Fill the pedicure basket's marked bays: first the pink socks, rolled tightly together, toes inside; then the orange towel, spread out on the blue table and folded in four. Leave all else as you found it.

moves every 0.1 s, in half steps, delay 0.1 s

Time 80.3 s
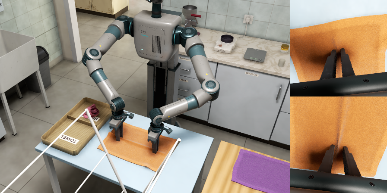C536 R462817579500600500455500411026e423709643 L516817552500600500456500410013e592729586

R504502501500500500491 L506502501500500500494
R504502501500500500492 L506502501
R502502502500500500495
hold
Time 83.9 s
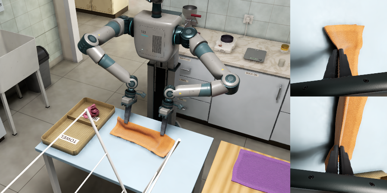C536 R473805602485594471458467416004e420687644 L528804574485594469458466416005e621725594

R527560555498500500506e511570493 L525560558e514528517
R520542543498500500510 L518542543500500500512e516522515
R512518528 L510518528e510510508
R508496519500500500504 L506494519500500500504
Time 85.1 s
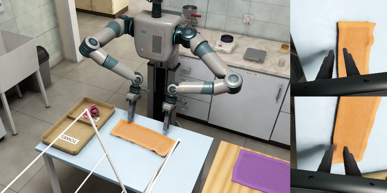C536 R479804612485594469458466416026e421692643 L534804585485594469459466416026e627726598

R510496481501526494506e515504493 L518478482
R522494460501554487512 L538462459
R532494444502574483500 L554448439
R537494438504582481519 L561446433
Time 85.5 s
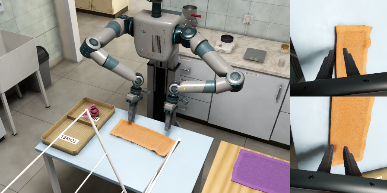C536 R481804607483595474439469427026e424693642 L538800580485594469458466416026e631722599

R539492436504584481500 L560442431
R539492438504586481511 L558440432
R539492438504586481500e544536484 L560440429
R539492438504586481506e549536483 L560440431
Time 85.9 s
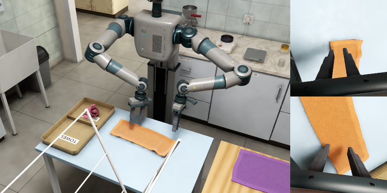C536 R488803597483597485410479463052e430700639 L548791568485594469458466416026e640714604

R541492437504586481500e550532485 L562440429
R540494440504584481504 L559442434
R537502447502584481500 L541458454
R533510456502584481500 L523474474
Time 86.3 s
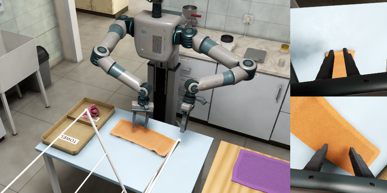C536 R494802586489599495401489509062e437705637 L557782557485594469459466416026e646709608

R525520466502586481500
R519530475502582481500
R511540485501564485500
R507544494502542489503 L499498504
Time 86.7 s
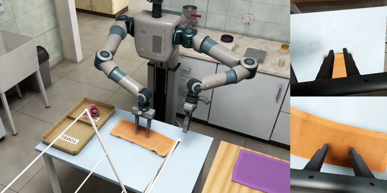C536 R498807581497600500414498551062e441712637 L558781556485594469458466416026e647708608

R504534499501522494500 L499498504
hold
hold
hold
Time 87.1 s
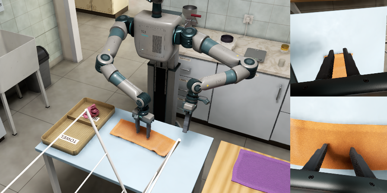C536 R499811581500600500419500559065e441716638 L558781556485594469459466416026e647708608

hold
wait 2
R501516506
R502534508498498500500
R502536510
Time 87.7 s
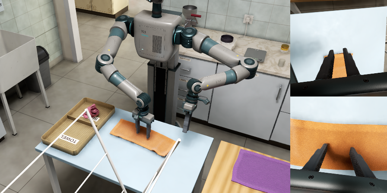C536 R499813581500600500419500559065e441716638 L558781556485594469459466416026e647708608

R501524506498500500486
R498510502
R498504500500500500490
R498502500500500500490
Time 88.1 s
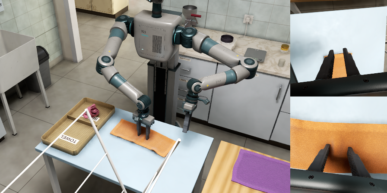C536 R499816582500600499419500559041e442719638 L558781556485594469459466416026e647708608

R496502499500500500490
R496502499500500500490
R496502499500500500490
R496502499500500500490
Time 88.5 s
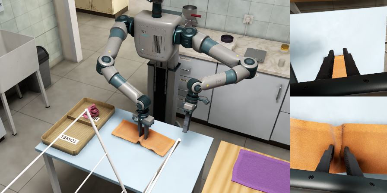C536 R499816581500600500419500559029e442719638 L558781556485594469459466416026e647708608

R496502499500500500490
R495502497500500500490
R495502497500500500490
R496502499500500500493
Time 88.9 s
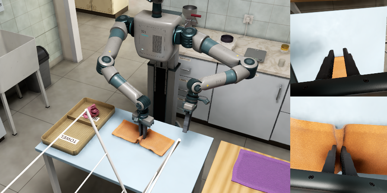C536 R498816581500600500419500559014e442719638 L558781556485594469459466416026e647708608

R496502501498500500493
R498502500498500500494
R498504500498500500494
R498504502500500500494
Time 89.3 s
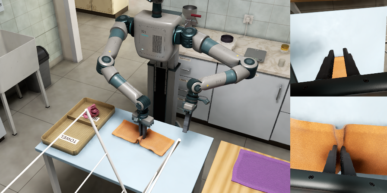C536 R498816580500600500419500559011e442719638 L558781556485594469459466416026e647708608

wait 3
R498460502
R499414504
R499376504498500500495
R499358506500500500495
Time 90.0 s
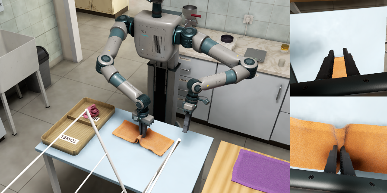C536 R498812580500600500419500558009e441716638 L558782556485594469458466416026e647708608

R501352506500500500500
R501352506
R501354506
R495360505
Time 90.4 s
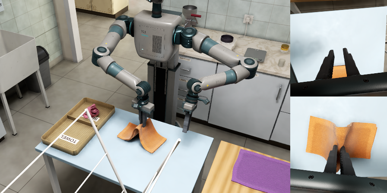C536 R498789581500600499419500558009e437702637 L558781556485594469459466416026e647708608

R475378499500498500500
R451404491500496500500
R413438476500494500500
R382468467500492500500
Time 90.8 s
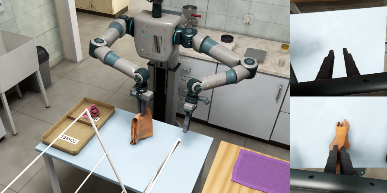C536 R496769580500600499418500558009e433690638 L558781556485594469459466416026e647708608

R362486459500490500500
R355496459500488500500
R353498457500488500500
R351498458500488500500
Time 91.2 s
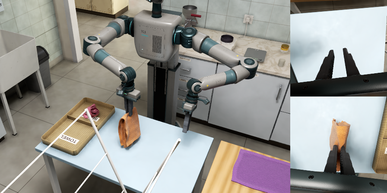C536 R473766573500600500415500553009e422689643 L558781556485594469458466416026e647708608

R352498459498488502500
R350500464498488502500
R350504478498490502500
R349506495
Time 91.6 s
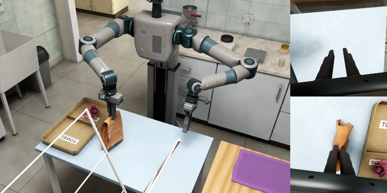C536 R449766566500600500412500547009e416691646 L558781556485594469459466416026e647708609

R350510515498496500500
R351514529
R356518543500498498500
R361524549497500497500
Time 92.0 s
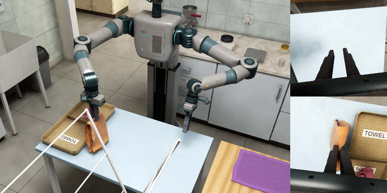C536 R426768567500600499411500545009e405693652 L558781556485594469458466416026e647708609

R369530554497500495500
R376538559494500491500
R382548559493500489500
R388558560493500489500
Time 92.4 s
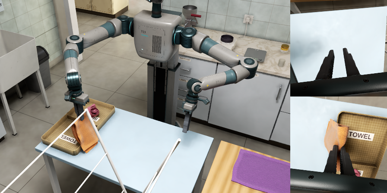C536 R405773575504600498411504545009e392697664 L558781556485594469459466416026e647708609

R394568557495500489500
R398576556495500489500
R403580550493500489500
R409582549494500491500
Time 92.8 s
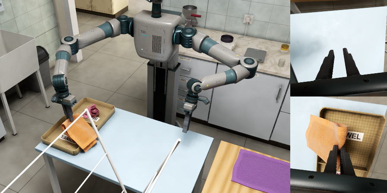C536 R388784584510599495411511545009e383705673 L558781556485594469459466416026e647708609

R416582545494500493500
R423584542497500495500
R434582535497500495500
R447580530
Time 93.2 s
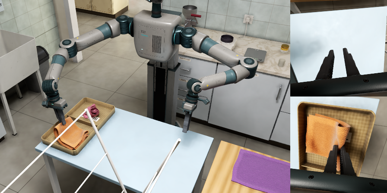C536 R374798590514599493412516544009e381714678 L558781556485594469459466416026e647708609

R464574520
R481566515498500500510
R492546508
R499528504500500500503
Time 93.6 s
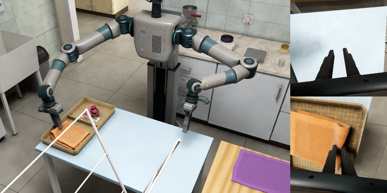C536 R368810593516598492412518544019e383721678 L558781556485594469458466416026e647708609

R500508502
hold
hold
hold
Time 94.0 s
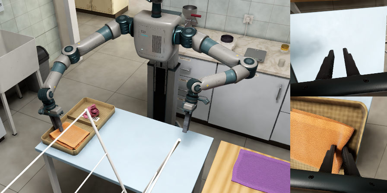C536 R368812593516598492412518544022e384721677 L558781556485594469458466416026e647708609

hold
hold
R503498503
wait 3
R499468504
R497438505500500500503e487460507
R497408507
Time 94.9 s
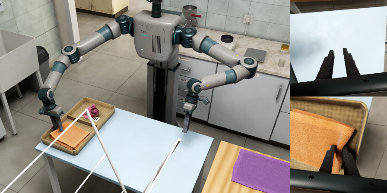C536 R368811593516598492412518544022e383721677 L558781556485594469458466416026e647708609

R500394508500500500509
R504384509
R507378511500500500508
R509374512
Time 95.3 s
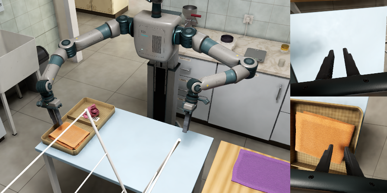C536 R368796594515598492412517544032e378711681 L558781556485594469458466416026e647708609

R509378514
R507410511
R504448507
hold
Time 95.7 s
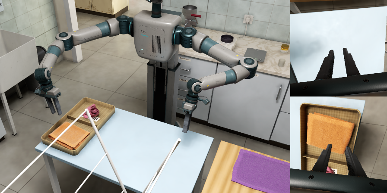C536 R369776596515598492412517544040e375700685 L558781556485594469459466416026e647708609

hold
hold
hold
hold
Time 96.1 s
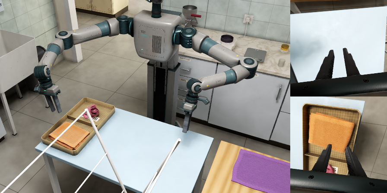C536 R369775596515598492412517544040e375700685 L558781556485594469458466416026e647708609

R501498504
hold
hold
hold
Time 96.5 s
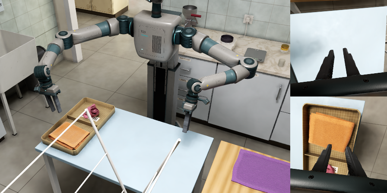C536 R369775596515598492412517544040e375700685 L558781556485594469458466416026e647708609

hold
hold
hold
hold
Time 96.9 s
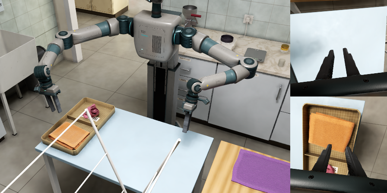C536 R369775596515598492412517544040e375700685 L558781556485594469458466416026e647708609

done
